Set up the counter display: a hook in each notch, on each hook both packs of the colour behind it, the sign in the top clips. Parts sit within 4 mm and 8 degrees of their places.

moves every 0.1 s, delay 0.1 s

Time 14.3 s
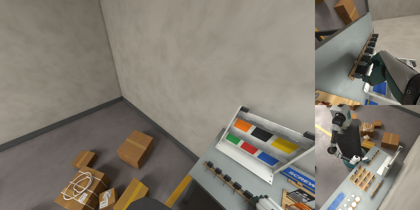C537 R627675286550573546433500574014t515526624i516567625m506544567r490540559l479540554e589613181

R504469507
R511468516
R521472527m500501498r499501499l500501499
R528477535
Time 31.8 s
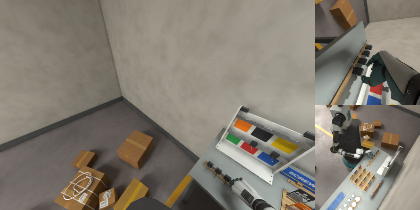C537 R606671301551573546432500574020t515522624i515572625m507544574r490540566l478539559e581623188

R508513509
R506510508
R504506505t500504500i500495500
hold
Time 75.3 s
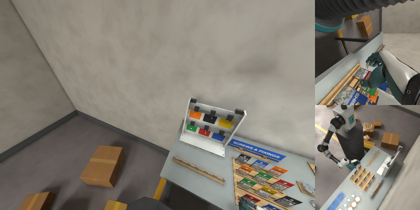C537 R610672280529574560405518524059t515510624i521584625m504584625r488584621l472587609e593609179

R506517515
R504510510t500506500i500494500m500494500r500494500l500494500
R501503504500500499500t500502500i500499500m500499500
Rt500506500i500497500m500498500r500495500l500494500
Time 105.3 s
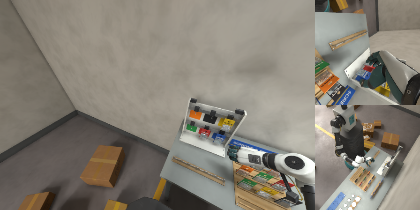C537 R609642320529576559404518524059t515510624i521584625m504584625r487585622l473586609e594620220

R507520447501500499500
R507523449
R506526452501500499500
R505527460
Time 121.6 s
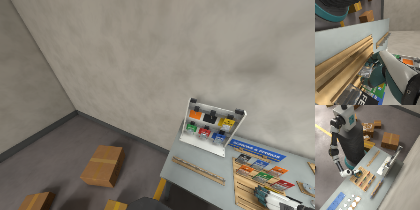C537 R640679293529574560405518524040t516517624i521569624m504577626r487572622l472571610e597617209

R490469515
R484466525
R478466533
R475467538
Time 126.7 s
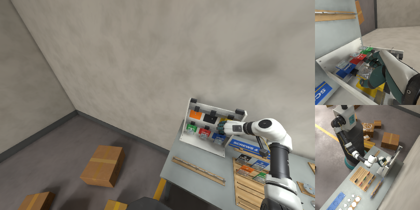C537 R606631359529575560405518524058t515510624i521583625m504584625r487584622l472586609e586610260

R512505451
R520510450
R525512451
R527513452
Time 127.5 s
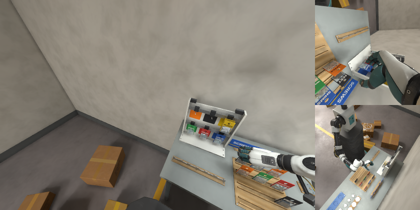C537 R622639321529575560404517524059t515510624i521584625m504584625r487584622l472586609e599615223

R527513452
R527513452
R527513453
R527514452500501499500
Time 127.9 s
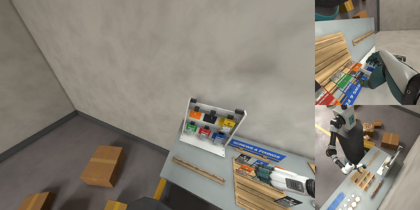C537 R633645302529575560404517524059t515510624i521584625m504584625r487584622l472586609e605608205

R526516453
R525520455
R522523460
R518523468
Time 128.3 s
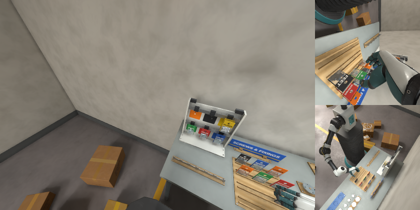C537 R644653282529574560405518525059t515510624i521584625m504584625r487584622l472586609e607599191

R513520476
R509514483
R505507490
R501503496
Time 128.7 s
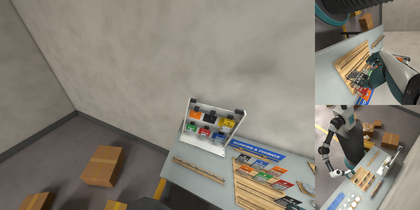C537 R651661271530574560405518525059t515510624i521584625m504584625r487584622l472586609e606599189

R499500499
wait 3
R499498501
hold
R499498501
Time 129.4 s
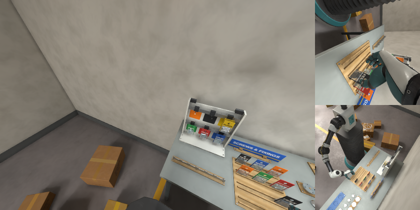C537 R652662270530574560405518525059t515510624i521584625m504584625r487584622l472586609e606600189

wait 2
R502506506
R506514513
R509524521
R511529526
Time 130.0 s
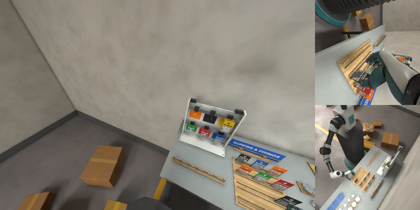C537 R653665273530574560405518525059t515510624i521584625m504584625r487584622l472586609e605603194

R510528525
R508522520
R504515513
R502508508t500507500i500494500m500494500r500494500l500495500
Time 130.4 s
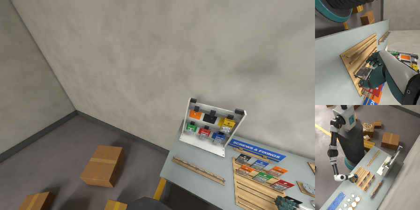C537 R658678282529574560405518525059t515510624i521584625m504584625r487584622l472586609e604609216

Rt500503500i500499500m500499500r500495500l500494500
Rt500507500i500497500m500499500r500495500
Rt500510499i500494500m500498500r500496500l500496500
Rt501512499i500493500
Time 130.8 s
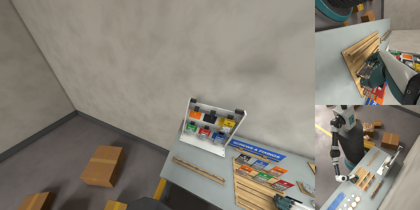C537 R659679284529574560405518525053t515514624i521582625m504582625r487579622l473580610e605609219

Rt501510499i500493500m500495500r500497500l500497500
Rt500509499i500494499m500493499r500497499l500497500
Rm500492499l500496500
Rt500509499i500496500
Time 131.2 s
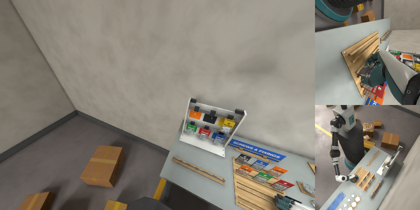C537 R659679284530574560405518525041t516521624i521573625m504581625r487576622l472576610e605609218

Rl500498500
Rt500510498i500498500m501492499l500498500
hold
R498498499
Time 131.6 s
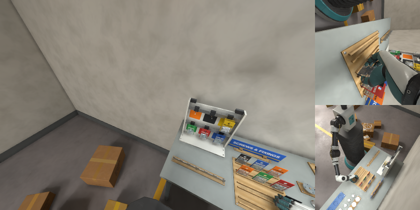C537 R659679284530574560405518525040t516521624i521570625m504580626r487576622l472573610e605609218

hold
hold
hold
R499488500
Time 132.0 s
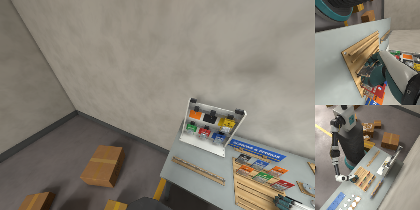C537 R658679284530574560405518525039t516521624i521570625m504580626r487576622l472572610e605609218

R497479502
R490473509
R480473517
R471473526t498510498r501499500
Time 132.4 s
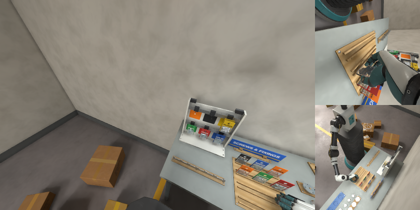C537 R656672286530575560405518525039t516521624i521570625m504580626r487576621l472572610e604610211

R465475533
R462476537
R461477538
R461476537
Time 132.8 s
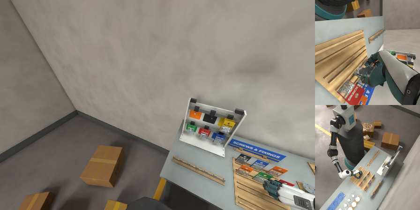C537 R644663298530575559405518525039t516521624i521570625m504581626r488576622l472572610e602612210

R462476537500499501500
R461476537
R462476537
R462477536
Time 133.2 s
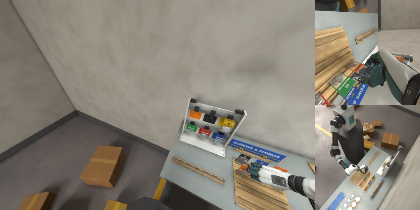C537 R629654313529575559405518524039t516521624i521570625m504581626r488576622l472572610e599616216

R462477536
R461476536
R461476537
R462476537
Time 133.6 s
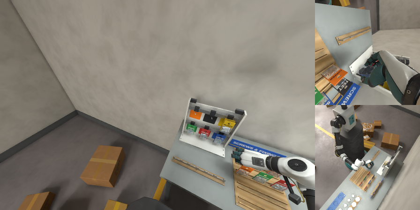C537 R612644330529575559405518524039t516521624i521570625m504581626r488576622l472572610e591621232

R461476537
R461476536
R462477536
R462476535500499500500
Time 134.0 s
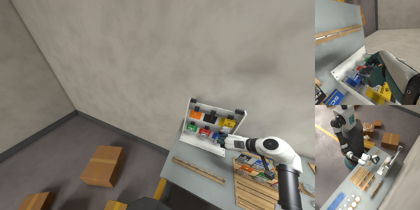C537 R596635345529575559405518524039t516521624i521570625m504581626r488576622l472572610e582621249

R463477535
R470482533
R478488531
R487494524
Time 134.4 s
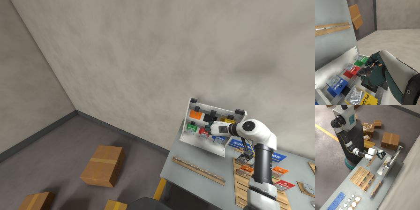C537 R584628358529575559404518524039t516521624i521570625m504581626r488576622l472572610e575618260

R494498517
R498500509
hold
hold
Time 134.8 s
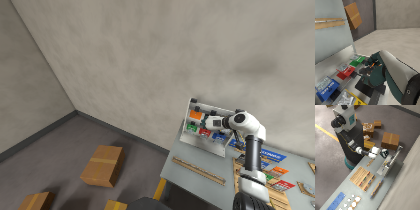C537 R581627366528575559404518523039t516521624i521570625m504581626r488576622l472572610e572615267

hold
R503500504
R508502510
R509503513
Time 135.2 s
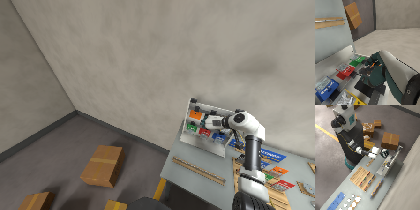C537 R582627367528575560404518523039t516521624i521570625m504581626r488576622l472572610e572614267

R507504513
R507503516
R507502518
R505502514
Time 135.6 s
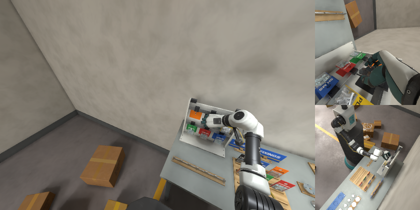C537 R586630374528575560404518523039t516521624i521570625m504581626r488576622l472572610e574608272

R502503507
hold
hold
hold
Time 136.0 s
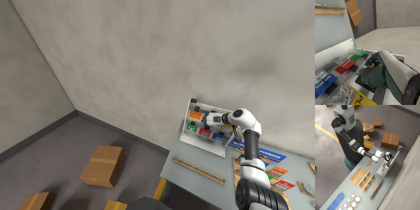C537 R588631376528575560404518523039t516521624i521570625m504581626r488576622l472572610e575606273

hold
hold
R499499500t499505499m500495499r500499500
R499500500t501500500m500499500r500499500
Rt500498500i500502500m500502500r500502500l500502500
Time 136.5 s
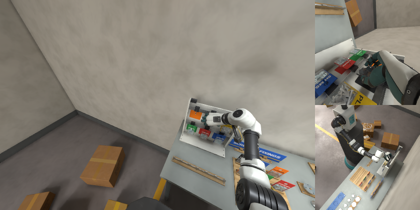C537 R588631377528575560404518523040t516520624i521570625m504581626r488576622l472572610e575606274

Rt500496500i500505500m500505500r500505500l500505500
Rt500492500i500510501m500507500r500508500l500510500
Rt499493500i500510500m500505499r500505500
Ri500507500m500499499r500502500l500507500
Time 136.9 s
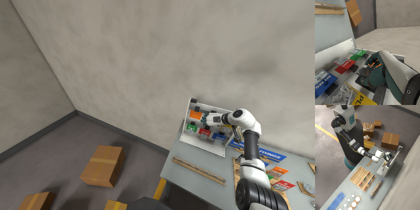C537 R588631377528575560404518523052t516514624i521577625m504586626r488583622l472580610e575606274

Rm500495499
R498498499
R496497495t500498500i500502500m500499500r500501500l500502500
R493497488
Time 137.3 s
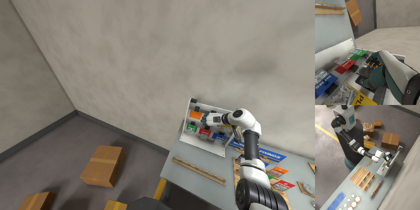C537 R588631376528575560404518523056t515511624i521582625m504583625r488583622l472585610e575606274

R490496478
R487496467
R488498462
R493501466
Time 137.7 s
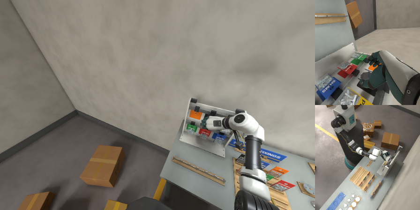C537 R583631364529575560404518523058t515510624i521583625m504584625r488584622l472586610e573616264

R498503475
R499503484
R499502491
R499500497
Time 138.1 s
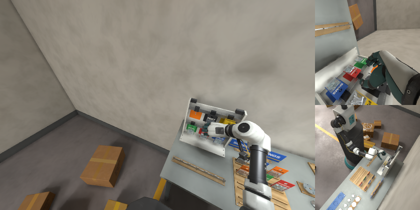C537 R583632357528575560404518523058t515510624i521583625m504584625r488584622l472586610e573620259

hold
hold
B500497504
B500489518
B501478536
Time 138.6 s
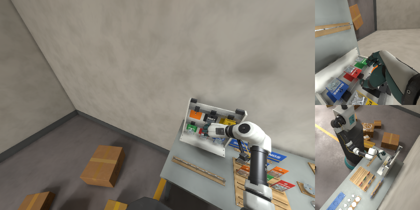C537 R583632357529575560404518523058t515510624i521583625m504584625r488584622l472586610e574621258

B502468551
B502462560
B502461562
B502465557
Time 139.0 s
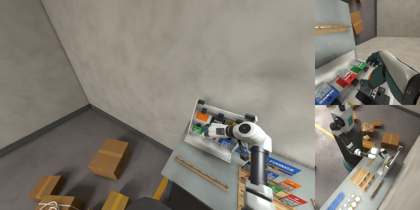C537 R584632357529575560404518524058t515510624i521583625m504584625r488584622l472586610e575621259

B502473544
B501484527
hold
hold
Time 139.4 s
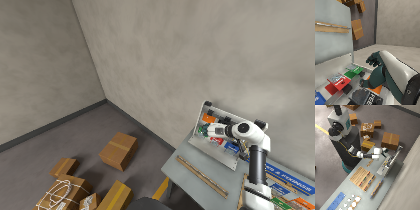C537 R582633358528575560404517523058t515510624i521583625m504584625r488584622l472586610e570621259

hold
hold
hold
hold
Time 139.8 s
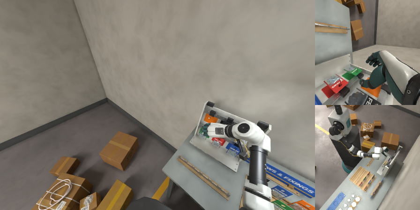C537 R583632357529575560404518523058t515510624i521583625m504584625r488584622l472586610e574621258

hold
hold
hold
hold
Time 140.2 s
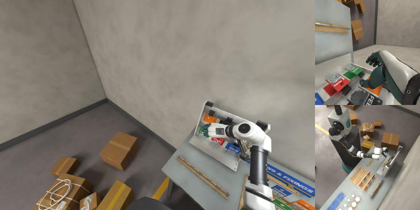C537 R583632357528575560404518523058t515510624i521583625m504584625r488584622l472586610e573621258

R503501490500502500500
R508503479500504500500
R515507464500507500500
R519509454499509500500
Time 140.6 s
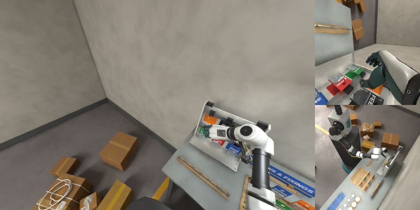C537 R585633351531575559405517527058t515510624i521583625m504584625r488584622l472586610e576624250

R522512449499510500500
R522511449499511501500
R521512450499511501500
R521514449499510500500
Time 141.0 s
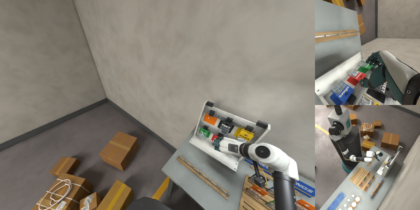C537 R595639331538576552410517541058t515510624i521583625m504584625r488584622l472586610e585626227

R521517450499507500500
R522519451500505500500
R522522452
R521524452
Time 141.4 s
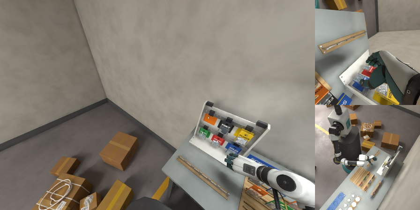C537 R604646310543577548415517549058t515510624i521583625m504584625r488584622l472586610e594618200

R520525454
R520524457
R517522463
R514518470
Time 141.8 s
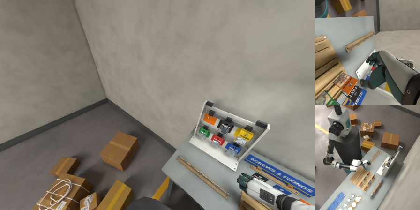C537 R613657291543576548415517549058t515510624i521583625m504584625r488584622l472586610e600604183

R509512480
R505506488
R502502495
hold
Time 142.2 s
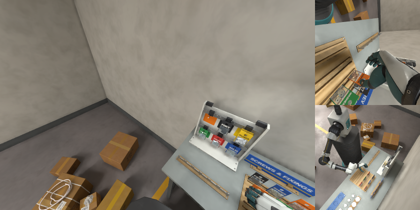C537 R617661284543576548415517549058t515510624i521583625m504584625r488584622l472586610e601599178

hold
hold
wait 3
R499499502
hold
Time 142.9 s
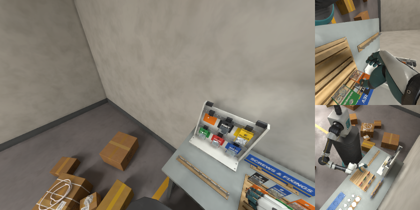C537 R617662283543576548415517549058t515510624i521583625m504584625r488584622l472586610e601599179

R499500502
hold
R499499501
hold
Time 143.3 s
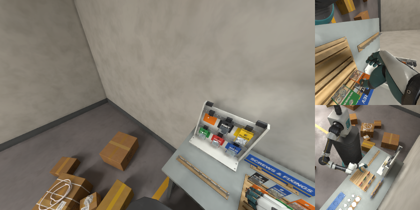C537 R617662284543576548415517549058t515510624i521583625m504584625r488584622l472586610e600600179

R502502503
R505510508
R511519514
R515528519
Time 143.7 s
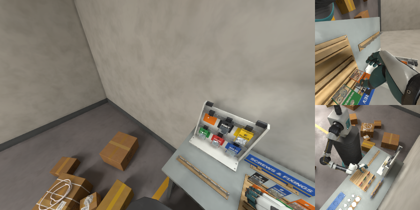C537 R618665286543576548415517549058t515510624i521583625m504584625r488584622l472586610e599603181

R517530520
R514527518499501500500
R510520513
R506513509
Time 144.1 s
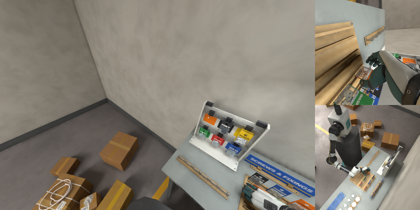C537 R625677293543577548415517550058t515510624i521583625m504584625r488584622l472586610e592617192

R503505505t500506500i500494500m500489500r500489500l501490499
hold
Rm500495500r500495500l500492499
Rt500499500i500495500r500497500
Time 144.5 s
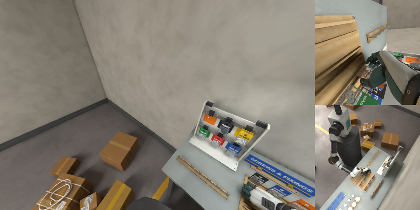C537 R626679294543577547415517550048t515514624i521578625m504575625r488575622l473577609e590620197

hold
Rt500499500i500496500
Rt500505500i499500500m500498500
Rt500510500i500499500m500497500
Rt501514499i500497500m500496500r500498500l500497500
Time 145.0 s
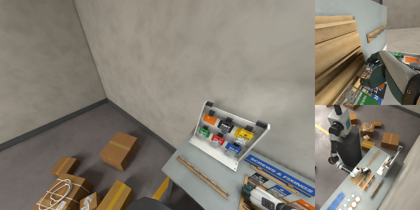C537 R626679294543577547415517550046t515514624i521574625m504576625r488573622l472576609e590620197

Rt500511499m500495499
Rt500511498i500495499m500492498r500497499l500495500
R499493501t500511498m501490498
R499484501
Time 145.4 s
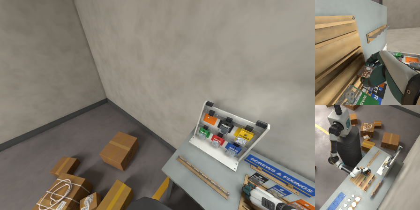C537 R626679294543577547415517550041t516518624i521569624m503577626r487573622l472572609e591619197

R495475506i500499500
R487471516t498511498r500498500
R478470527500499500500
R472471536
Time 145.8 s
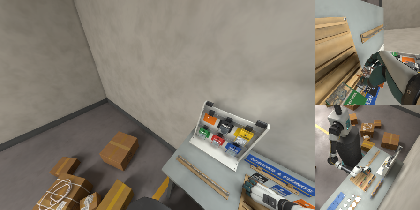C537 R623670299543577547415517550040t516518624i521568624m504577626r487573622l472570609e593618198

R469471541
R468471542
R468472541
R468472541
